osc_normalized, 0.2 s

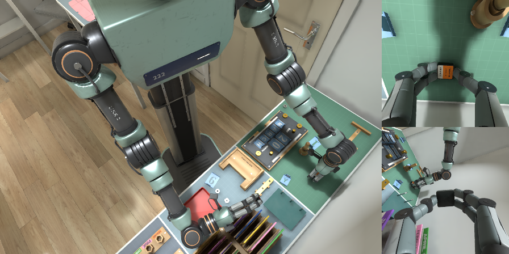R 481 47 230, 2 100 5, 25 -6 97, 27, tips 0 -22 145, 12 22 146, -12 22 146. L 482 390 17, 0 0 -100, -27 96 0, 27, tips 0 22 145, 12 -22 146, -12 -22 146. Base. Camera 591 -154 1069, -48 15 -87, 45 89 -10

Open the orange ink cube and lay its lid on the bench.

[0.000, 0.000, 0.000, 0.000, 0.000, 0.000, 0.81, 0.000, 0.000, 0.000, 0.000, 0.000, 0.000, 0.000, 0.000, 0.000, 0.000, -0.001, -0.003, 0.001, 0.001, -0.006, 0.81, 0.000, 0.088, 0.050, 0.000, -0.070, 0.031, 0.000, -0.073, 0.033, 0.000, 0.000, 0.000]
